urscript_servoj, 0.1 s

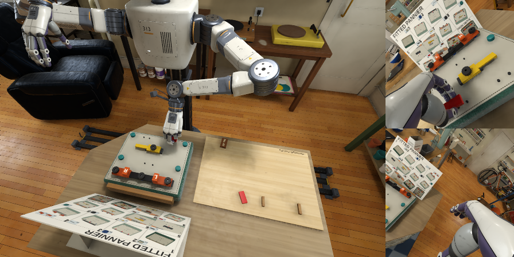R joints 113 69 -67 128 -88 101 -122, 408 -266 450, 0 0 -100, 100 0 0, 96, tips 15 -12 123, 21 106 124, 4 106 125, -13 107 122, -28 104 102. L joints 85 43 -110 131 33 -78 99, 446 119 111, 0 1 -100, -100 2 0, 17, tips 14 -30 124, 24 -62 126, 6 -63 125, -10 -43 56, -22 -41 51. Torso joints 787. Base. Camera 889 315 772, -61 -13 -78, -21 98 -1
servoj([1.9686, 1.2094, -1.1692, 2.2388, -1.5345, 1.7583, -2.1264]) # right
rq_move(0) # right
set_thumb([0.015, -0.012, 0.123]) # right
set_index([0.021, 0.106, 0.124]) # right
set_middle([0.004, 0.106, 0.125]) # right
set_ring([-0.013, 0.107, 0.122]) # right
set_little([-0.028, 0.104, 0.102]) # right
servoj([1.4800, 0.7516, -1.9242, 2.2865, 0.5801, -1.3652, 1.7295]) # left
rq_move(209) # left
set_thumb([0.014, -0.030, 0.124]) # left
set_index([0.024, -0.062, 0.126]) # left
set_middle([0.006, -0.063, 0.125]) # left
set_ring([-0.010, -0.043, 0.056]) # left
set_little([-0.022, -0.041, 0.051]) # left
set_torso([0.787])
set_base([0.000, 0.000, 0.0000])

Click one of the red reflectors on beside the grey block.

servoj([1.9686, 1.2114, -1.1684, 2.2392, -1.5336, 1.7572, -2.1273]) # right
servoj([1.4592, 0.7448, -1.9300, 2.2759, 0.5506, -1.3553, 1.7368]) # left
rq_move(247) # left
set_thumb([0.015, -0.043, 0.121]) # left
set_index([0.023, -0.056, 0.124]) # left
set_middle([0.006, -0.056, 0.123]) # left
set_little([-0.021, -0.041, 0.051]) # left
set_base([0.000, 0.000, -0.0003])
